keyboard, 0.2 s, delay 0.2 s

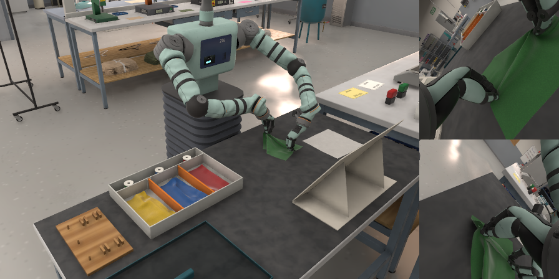R 269 807 1477, 1 100 0, 78 -1 63, 0, tips 12 41 104, 19 38 104, 4 45 107. L 369 843 1383, 0 100 0, 71 0 70, 0, tips 15 -32 105, 18 -42 103, 4 -41 101. Base. Camera 856, 0 50 87, 100 0 0

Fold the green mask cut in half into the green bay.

L> thumb -2 3 0
